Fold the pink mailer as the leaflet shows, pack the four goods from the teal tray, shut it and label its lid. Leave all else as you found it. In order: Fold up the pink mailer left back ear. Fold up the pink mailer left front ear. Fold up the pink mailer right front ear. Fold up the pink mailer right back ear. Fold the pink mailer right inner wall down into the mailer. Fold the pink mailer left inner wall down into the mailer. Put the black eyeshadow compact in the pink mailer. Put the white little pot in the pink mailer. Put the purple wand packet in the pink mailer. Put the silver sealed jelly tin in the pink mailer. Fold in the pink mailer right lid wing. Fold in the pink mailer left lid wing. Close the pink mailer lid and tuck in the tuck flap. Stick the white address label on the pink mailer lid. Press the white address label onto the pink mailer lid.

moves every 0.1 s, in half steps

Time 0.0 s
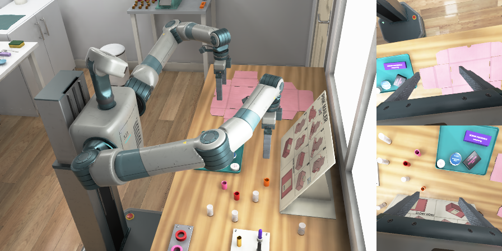C536 R554736538500600500520500598128e502680472 L517735637500600500520500598128e464684701

R497498499 L497498499
B499502500
B498507500
B496515500
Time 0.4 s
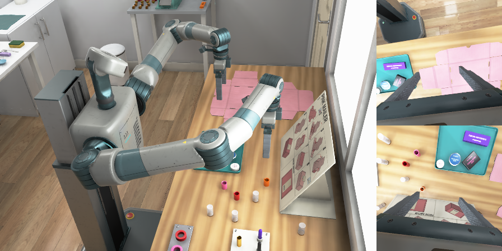C536 R554736539500600500520500598128e501680473 L517735639500600500520500598128e463685702

B494523500
B491530501
B489536501
B487542501
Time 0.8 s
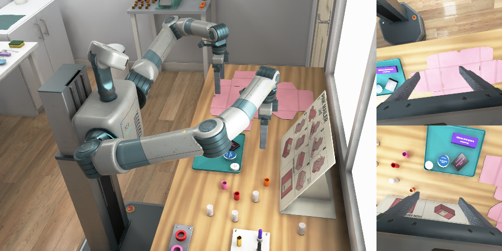C536 R553736554500600500520500598128e501680486 L516735654500600500520500598128e462685715

B486548500
B484553500
B483558501
B482562501
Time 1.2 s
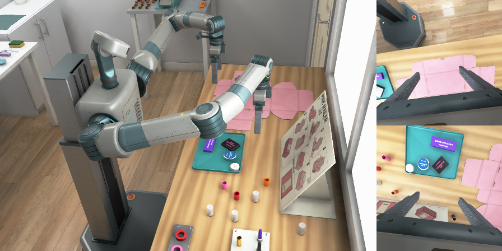C536 R551736578500600500520500598128e499680509 L513735678500600500520500598128e460685738

B481565501
B480567501
B480569501
B480570501
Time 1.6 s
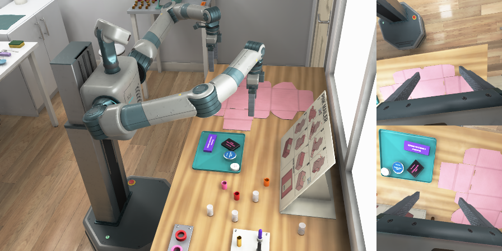C536 R548736609500600500519500598128e496680539 L510735708500600500519500598128e457685767

B480570501
B480568501
B480567501
B481564501
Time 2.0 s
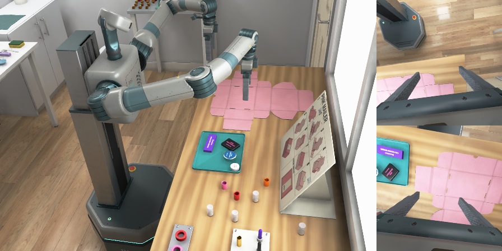C536 R546736639500600500519500598128e494680569 L507735738500600500519500598128e454685798

B482561501
B483557501
B485552501
B487546501
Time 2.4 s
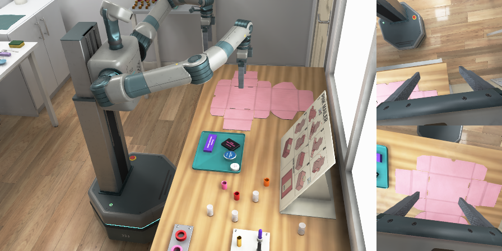C536 R543736664500600500519500598128e492680595 L505735763500600500519500598128e451684823

B488541501
B490535500
B492528500
B494520501
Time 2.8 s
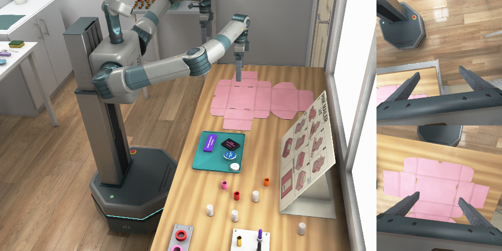C536 R542736679500600500519500598128e490680611 L504735778500600500519500598128e449684839

B496513501
hold
hold
hold
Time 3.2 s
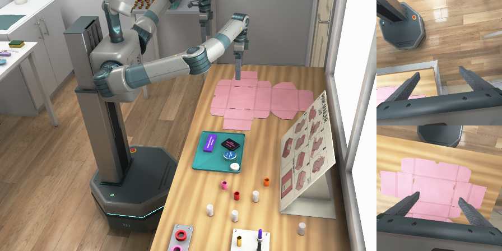C536 R542736681500600500519500598128e490680614 L503735780500600500518500598128e449684843

B500500500
R497498504499498498500
R500498504501496497500
R504498503502492495500
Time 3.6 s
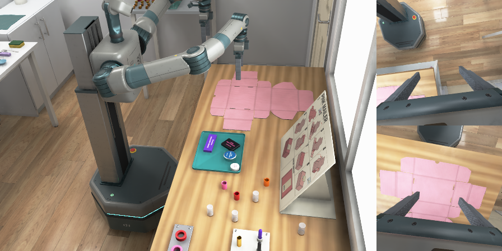C536 R542736682501600500517500598128e490680615 L503735780500600500518500598128e449685843

R508500503504488494500
R512500505503482492500
R516502510504478489500
R520502512504472487500
